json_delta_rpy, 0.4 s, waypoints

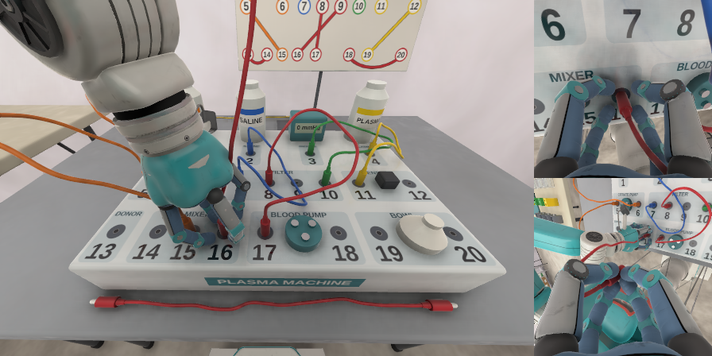R 346 -84 1166, 1 62 -78, -71 -54 -44, 6, tips 0 -15 121, 6 0 123, 0 4 122, -13 0 121. L 299 58 850, -2 -20 -98, 70 -70 12, 29, tips 0 21 123, 20 0 123, 0 -22 123, -22 0 123. Base. Head 0 41. Camera 161 0 1051, 75 0 -66, 0 -100 0

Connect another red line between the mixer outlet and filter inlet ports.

{"right": {"position": {"x": 2.1, "y": 1.1, "z": -8.0}, "grip": 0.00, "thumb": {"thumb_x": 1.0, "thumb_y": 10.0, "thumb_z": -5.1}, "index": {"index_x": -20.2, "index_y": 0.0, "index_z": -14.1}, "middle": {"middle_x": 0.0, "middle_y": -17.2, "middle_z": -12.1}, "ring": {"ring_x": 11.0, "ring_y": -6.0, "ring_z": -6.0}}, "left": {"position": {"x": 0.5, "y": 40.7, "z": 69.7}, "thumb": {"thumb_x": 0.0, "thumb_y": 0.7, "thumb_z": 0.3}, "index": {"index_x": 0.5, "index_y": 0.0, "index_z": 0.4}, "middle": {"middle_x": 0.0, "middle_y": -0.3, "middle_z": 0.2}, "ring": {"ring_x": 0.1, "ring_y": 0.0, "ring_z": 0.2}}, "base": {"forward": 0.1, "left": 0.0, "turn_left": 0.0}}
